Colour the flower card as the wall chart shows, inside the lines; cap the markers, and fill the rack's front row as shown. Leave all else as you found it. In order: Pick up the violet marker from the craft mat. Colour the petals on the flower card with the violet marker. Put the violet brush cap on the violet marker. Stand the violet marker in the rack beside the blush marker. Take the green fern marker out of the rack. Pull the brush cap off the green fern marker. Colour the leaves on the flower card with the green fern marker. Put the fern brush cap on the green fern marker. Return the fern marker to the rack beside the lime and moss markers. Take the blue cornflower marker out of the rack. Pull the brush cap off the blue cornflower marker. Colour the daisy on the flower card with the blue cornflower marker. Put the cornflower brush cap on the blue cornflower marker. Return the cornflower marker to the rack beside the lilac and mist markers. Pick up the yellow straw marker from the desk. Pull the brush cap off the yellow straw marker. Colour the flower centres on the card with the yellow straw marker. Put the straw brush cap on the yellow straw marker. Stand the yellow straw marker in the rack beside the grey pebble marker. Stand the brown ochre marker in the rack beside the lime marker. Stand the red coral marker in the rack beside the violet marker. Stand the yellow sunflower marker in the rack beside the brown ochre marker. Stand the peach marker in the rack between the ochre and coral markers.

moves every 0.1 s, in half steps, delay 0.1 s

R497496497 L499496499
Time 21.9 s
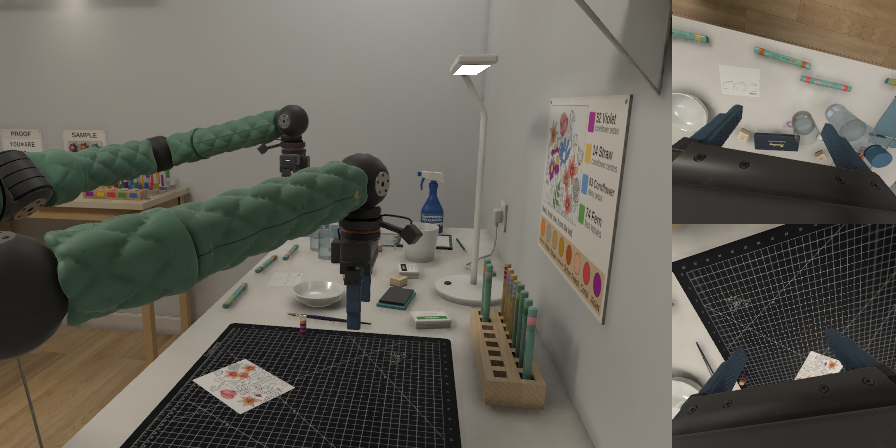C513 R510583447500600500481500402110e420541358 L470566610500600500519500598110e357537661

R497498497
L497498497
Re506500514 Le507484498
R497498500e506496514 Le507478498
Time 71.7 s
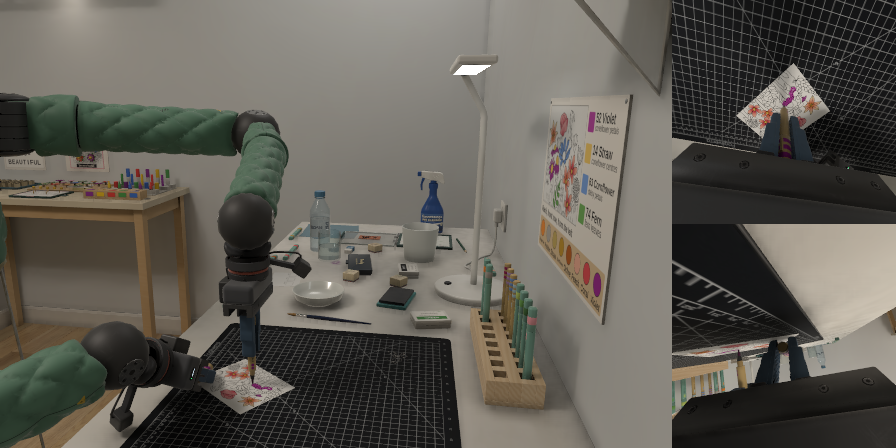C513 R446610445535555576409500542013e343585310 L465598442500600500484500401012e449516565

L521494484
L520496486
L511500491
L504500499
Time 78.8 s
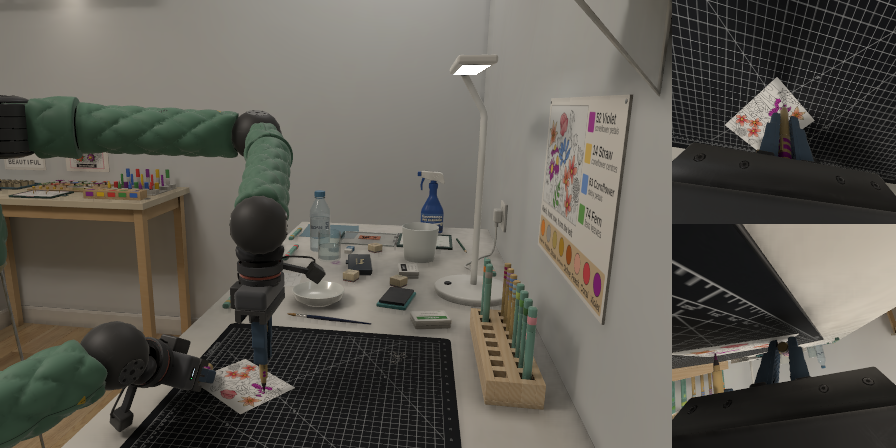C513 R446610445535555576409500542013e343586310 L471599436500600500484500401012e451516558

L499494501
L503494503
L506498503
L503500503
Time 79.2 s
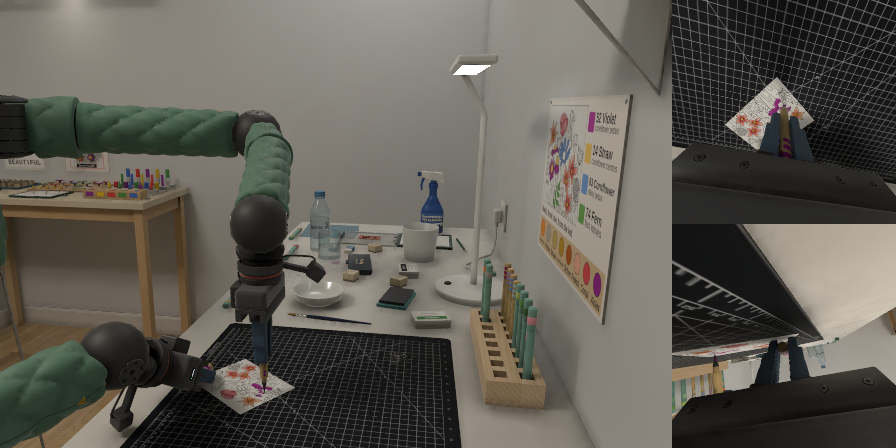C513 R446610445535555576409500542013e343586310 L472598436500600500484500401012e451516558

L500502503
L499500501
L499498499
L499498496
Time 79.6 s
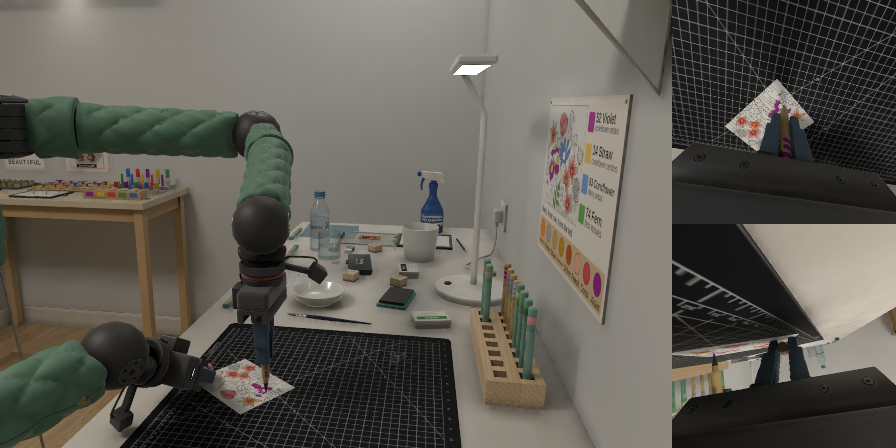C513 R446610445535555576409500542013e343586310 L472599436500600500484500401012e451516558

L500498494
L500498500
L497498506
hold
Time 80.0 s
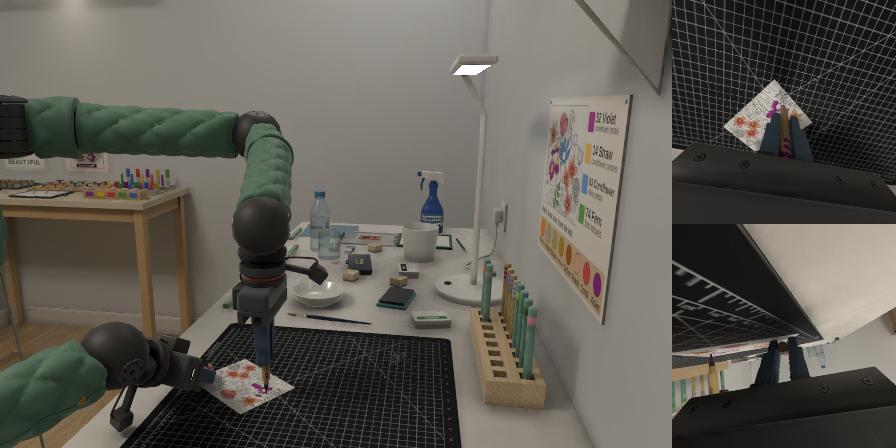C513 R446610445535555576409500542013e343586310 L472599435500600500484500401012e451516557

L497500506
L500500506
hold
L501500504
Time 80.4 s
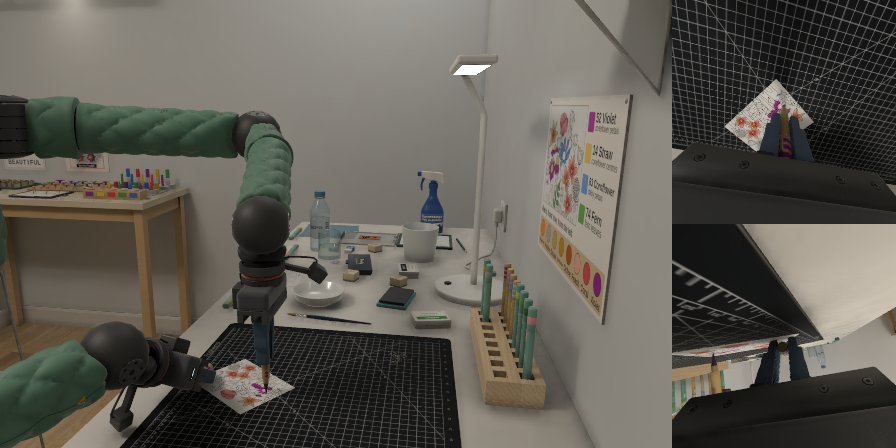C513 R446610445535555576409500542013e343586310 L472599436500600500484500401012e451517558

L503500503
L503500500
L504500499
L504500499
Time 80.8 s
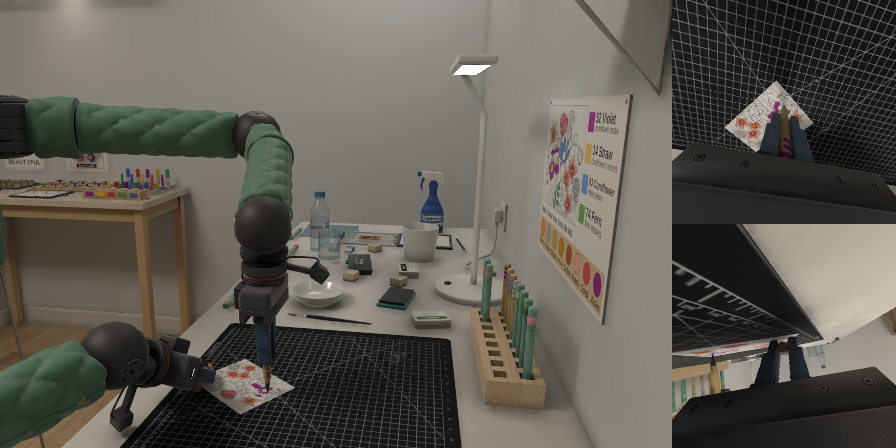C513 R446610445535555576409500542013e343586310 L473599436500600500484500401012e451517558

L503500500
L499500504
L496500507
L496500507e501500493
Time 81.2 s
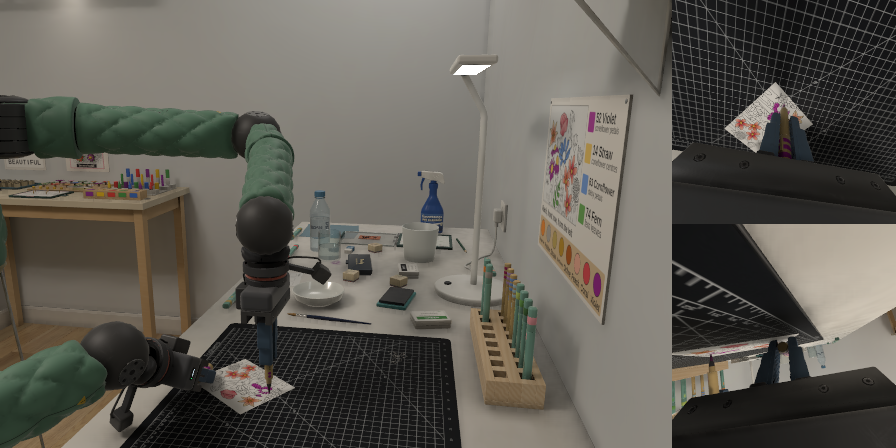C513 R446610445535555576409500542013e343586310 L473599436500600500484500401012e451517557

L494500506
L496500504
hold
hold
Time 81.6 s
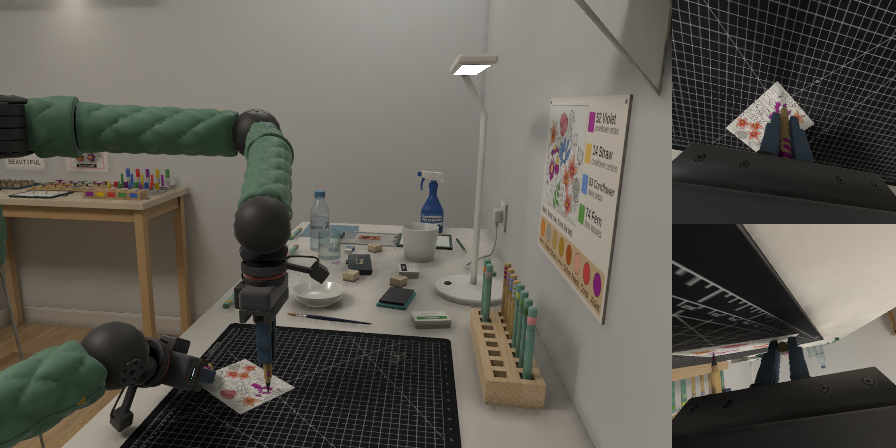C513 R446610445535555576409500542013e343586310 L473599436500600500484500401012e451516558

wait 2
L494500500
L492498500
L492496500
L496494501
L503494506
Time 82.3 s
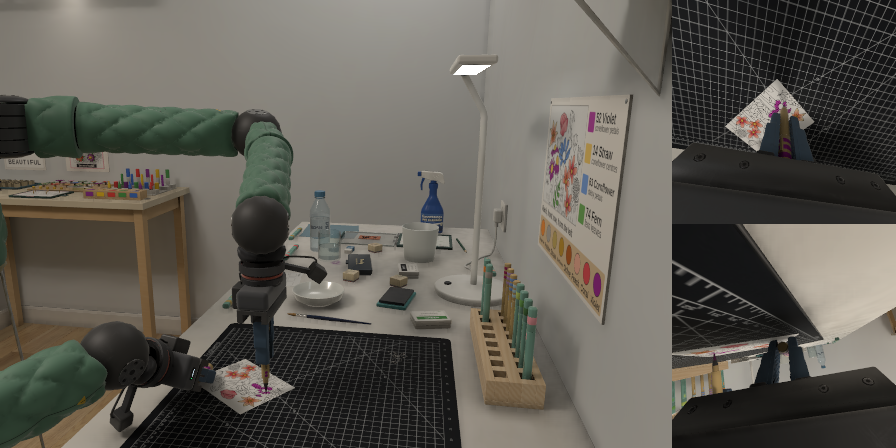C513 R446610445535555576409500542013e343586310 L472599436500600500484500401012e451516558

L507496510
L504500507
L501502504
L503500500
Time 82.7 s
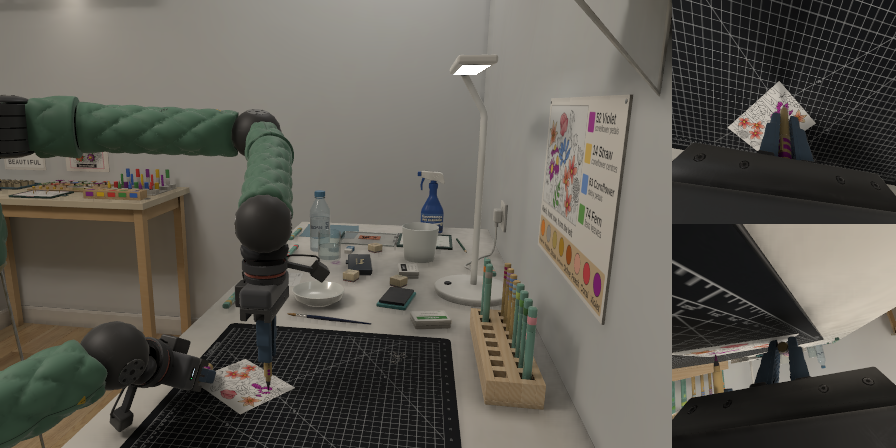C513 R446610445535555576409500542013e343586310 L473599437500600500484500401012e451516559

L506500500
hold
L501500501
L503500503
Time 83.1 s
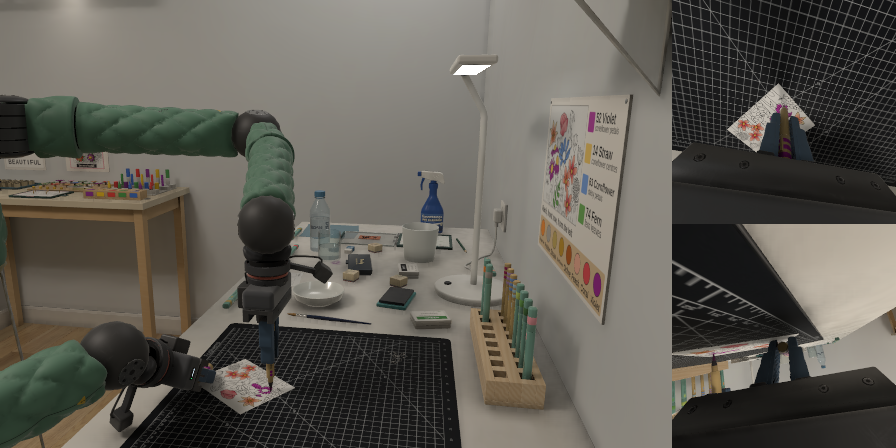C513 R446610445535555576409500542013e343586310 L474599437500600500484500401012e451516558

hold
L499500504
L496500504
L493500504
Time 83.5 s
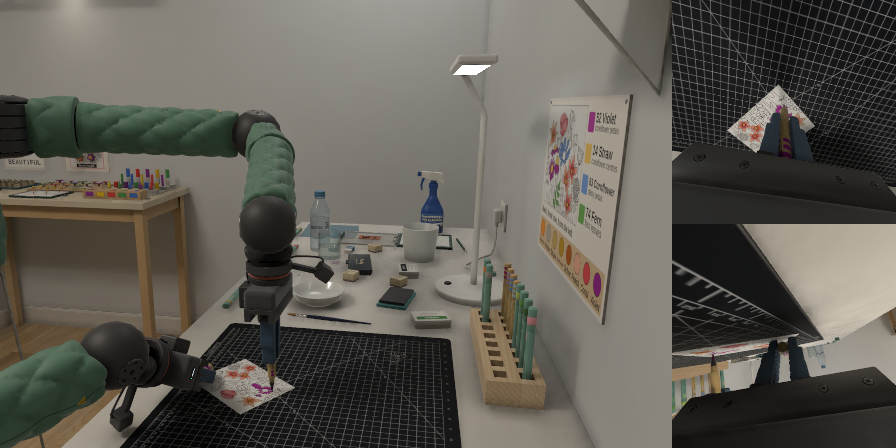C513 R446610445535555576409500542013e343586310 L474599437500600500484500401012e451516558

L490500504
L493496504
L493494502
L486494495
